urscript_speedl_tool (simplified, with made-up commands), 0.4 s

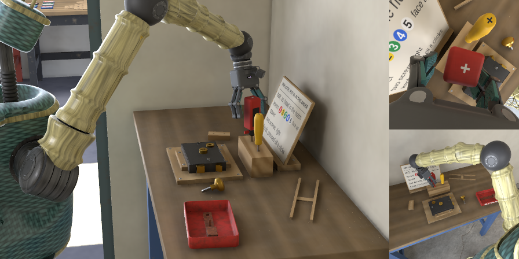R 180 685 1931, 15 95 -27, -88 0 -47, 80. Base. Camera 852, 0 36 93, 100 0 0

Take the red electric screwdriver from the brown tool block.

speedl(in_tool([0.037, 0.001, -0.007, -0.01, -0.60, -0.02]), a=5)
rq_move(95)
set_base([0.000, 0.000, 0.000])
